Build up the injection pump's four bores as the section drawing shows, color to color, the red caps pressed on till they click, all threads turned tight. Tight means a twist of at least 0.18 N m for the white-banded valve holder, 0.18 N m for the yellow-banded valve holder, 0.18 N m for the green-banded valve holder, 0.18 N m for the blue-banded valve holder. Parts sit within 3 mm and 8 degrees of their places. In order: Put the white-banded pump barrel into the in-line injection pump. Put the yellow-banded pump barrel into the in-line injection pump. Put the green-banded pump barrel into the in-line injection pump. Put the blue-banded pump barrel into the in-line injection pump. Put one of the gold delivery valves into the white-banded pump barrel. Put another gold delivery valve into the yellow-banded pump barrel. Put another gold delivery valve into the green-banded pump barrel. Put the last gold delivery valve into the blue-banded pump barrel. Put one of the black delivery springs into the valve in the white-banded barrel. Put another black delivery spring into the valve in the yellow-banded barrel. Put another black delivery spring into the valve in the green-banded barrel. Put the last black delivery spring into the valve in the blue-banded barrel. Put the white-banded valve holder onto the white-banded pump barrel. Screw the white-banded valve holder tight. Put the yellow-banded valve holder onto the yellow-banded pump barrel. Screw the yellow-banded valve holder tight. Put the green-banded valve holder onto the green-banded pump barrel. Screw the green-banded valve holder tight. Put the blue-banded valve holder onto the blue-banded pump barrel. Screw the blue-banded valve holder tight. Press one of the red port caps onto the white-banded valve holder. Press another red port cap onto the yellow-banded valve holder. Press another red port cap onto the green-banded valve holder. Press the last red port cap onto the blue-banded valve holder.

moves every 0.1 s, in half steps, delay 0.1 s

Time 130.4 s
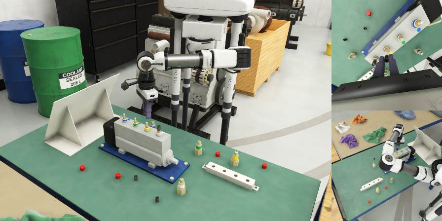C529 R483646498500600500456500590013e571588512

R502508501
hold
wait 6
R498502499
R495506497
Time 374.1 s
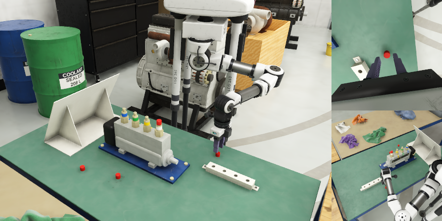C529 R562693507500600501563499578035e629627565

R500532500
R499534502497500501500
R499526502
R499516502500500500500e497516501
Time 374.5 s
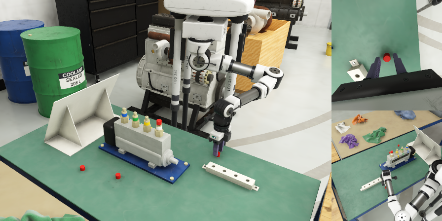C529 R562699507500600499563501578035e629630566

R500508500
hold
hold
R500500500500500500465
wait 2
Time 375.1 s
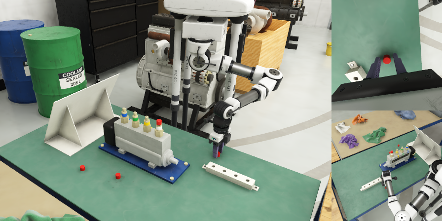C529 R562700507500600500563500578035e629632566

hold
hold
hold
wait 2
R500480500
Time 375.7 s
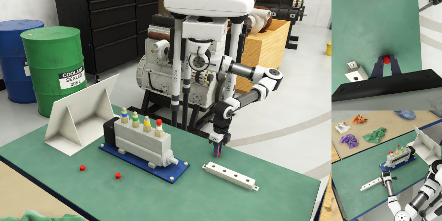C529 R562700507500600500563500578019e629632566

R498456499
R487428499
R473410496
R450408494
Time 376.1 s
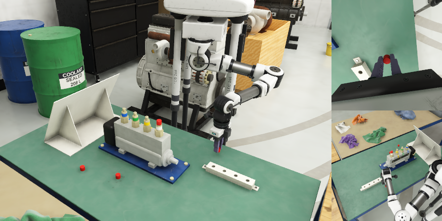C529 R560688506500600500563500578019e629624563

R430418494e472470432
R416428492
R410436489
R408440490
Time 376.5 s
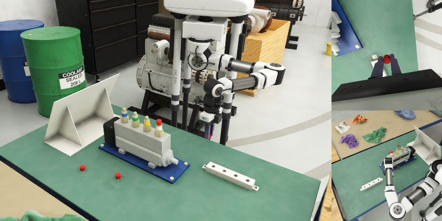C529 R545671505500600500563500578019e621617546

R407440492
R405440491
R406440490
R408440490
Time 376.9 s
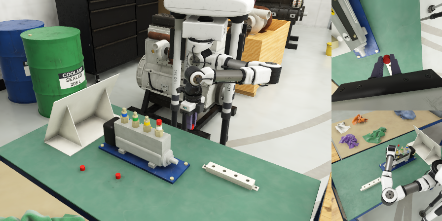C529 R524658502500600500563500578019e606608528

R408440490
R408440490
R408440490
R407440492
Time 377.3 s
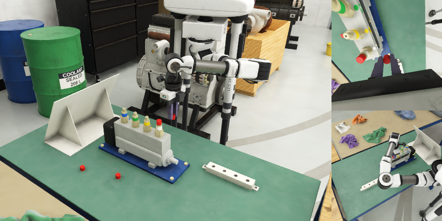C529 R504644500500600500563500578019e588599516

R409448491
R425478492
R443512494
R470528497
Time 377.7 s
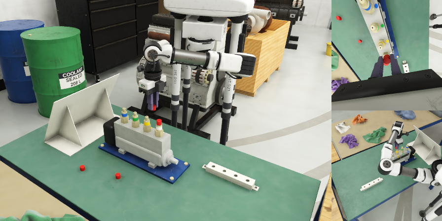C529 R486636498500600500563500578019e572594510

R490528498
R500518500
R502510501
hold
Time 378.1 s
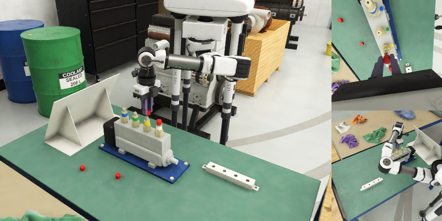C529 R484641498500600500563500578019e571596510

hold
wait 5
R497502501
R495504502
R494506504
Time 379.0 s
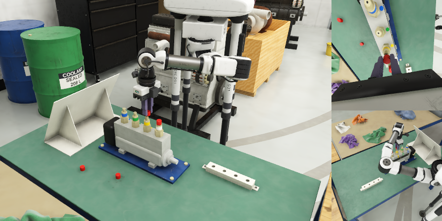C529 R483642498500600500563500578019e571596509

R493506506
R494508504
R497512501
R500512500
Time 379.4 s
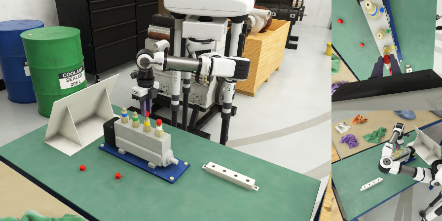C529 R482644498500600500563501578019e570597509

R500512500
R500512500
R500512500
R500510500
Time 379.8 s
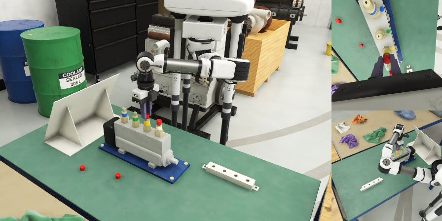C529 R482646498500600500563500578019e570598509

R500510500
R500512500
R500512500
hold
